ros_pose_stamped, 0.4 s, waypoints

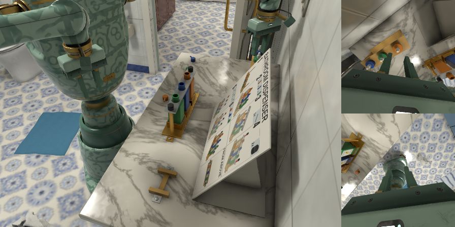R 362 -199 221, 0 0 -100, -19 -98 0, 33. L 618 353 190, -1 -1 -100, -40 -92 1, 33. Base. Camera 925 -487 638, -50 55 -66, 76 64 -4
right_pose: {position: {x: 0.3620, y: -0.1986, z: 0.2214}, orientation: {x: 0.995, y: -0.096, z: 0.000, w: 0.000}}
right_gripper: {position: 0.0327}
left_pose: {position: {x: 0.6181, y: 0.3533, z: 0.1901}, orientation: {x: 0.979, y: -0.205, z: -0.003, w: 0.004}}
left_gripper: {position: 0.0327}
base: {forward: 0.0000, left: 0.0000, turn_left: 0.000}

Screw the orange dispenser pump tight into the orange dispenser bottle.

right_pose: {position: {x: 0.3617, y: -0.1987, z: 0.2214}, orientation: {x: 0.995, y: -0.096, z: 0.000, w: 0.000}}
left_pose: {position: {x: 0.6201, y: 0.3533, z: 0.1788}, orientation: {x: 0.979, y: -0.205, z: 0.002, w: -0.004}}
